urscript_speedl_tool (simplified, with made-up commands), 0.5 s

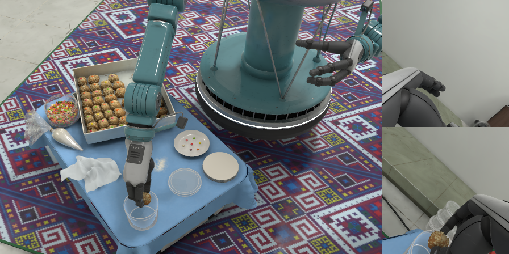R -95 746 505, 5 100 -7, -25 -5 -97, 12, tips 15 29 124, 16 67 125, 6 43 68. L 258 494 687, -100 -2 -3, -3 1 100, 96, tips 15 12 123, 21 -106 124, 4 -106 125. Camera 851, 1 72 70, 100 -2 0

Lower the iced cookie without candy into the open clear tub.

right: speedl(in_tool([-0.005, -0.002, 0.053, 0.19, -0.13, -0.01]), a=5)
right: rq_move(235)
right: set_thumb([0.000, 0.000, 0.000])
right: set_index([0.000, 0.000, 0.000])
right: set_middle([0.000, 0.000, 0.000])
left: speedl(in_tool([0.000, 0.000, 0.000, 0.00, 0.00, 0.00]), a=5)
left: rq_move(0)
left: set_thumb([0.000, 0.000, 0.000])
left: set_index([0.000, 0.000, 0.000])
left: set_middle([0.000, 0.000, 0.000])
